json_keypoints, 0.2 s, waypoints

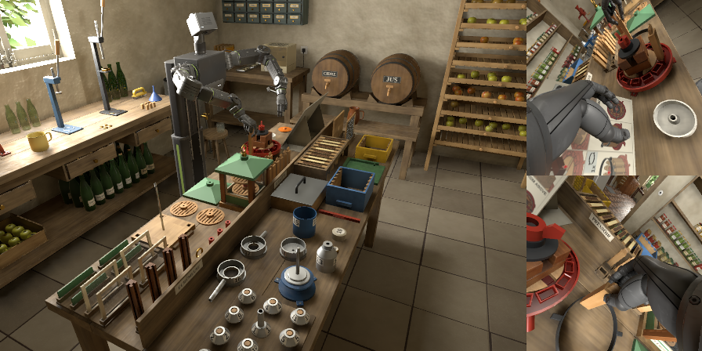R 439 -143 182, 1 0 -100, 99 14 1, 11, tips 13 28 104, 19 51 105, 5 51 105, -8 35 47, -18 35 43. L 431 243 179, 0 0 -100, -48 88 0, 47, tips 12 -9 105, 20 -68 105, 5 -69 106, -8 -34 56, -18 -33 50. Base. Camera 1334 -1715 907, -41 78 -47, 89 46 -2
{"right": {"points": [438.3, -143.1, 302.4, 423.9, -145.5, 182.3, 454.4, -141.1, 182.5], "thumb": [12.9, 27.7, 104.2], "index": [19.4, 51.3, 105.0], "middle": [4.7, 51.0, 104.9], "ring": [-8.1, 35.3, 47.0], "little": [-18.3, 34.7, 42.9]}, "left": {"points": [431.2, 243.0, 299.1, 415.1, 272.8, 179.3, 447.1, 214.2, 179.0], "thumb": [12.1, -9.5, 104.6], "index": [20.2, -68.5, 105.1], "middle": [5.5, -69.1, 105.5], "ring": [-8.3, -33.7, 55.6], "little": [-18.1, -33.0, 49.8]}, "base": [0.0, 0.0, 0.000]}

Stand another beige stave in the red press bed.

{"right": {"points": [386.3, -104.8, 303.0, 376.3, -106.7, 183.0, 395.9, -102.8, 183.0], "thumb": [14.6, 47.9, 95.9], "index": [17.9, 40.5, 101.1], "middle": [5.0, 42.3, 101.3], "ring": [-8.1, 35.5, 46.8], "little": [-17.8, 33.9, 43.5]}, "left": {"points": [431.2, 243.1, 299.5, 415.1, 273.0, 179.6, 447.4, 213.9, 179.4], "thumb": [12.1, -9.6, 104.6], "index": [20.2, -68.6, 105.1], "ring": [-8.3, -33.7, 55.7], "little": [-17.9, -33.1, 49.8]}, "base": [-0.1, -0.1, 0.000]}
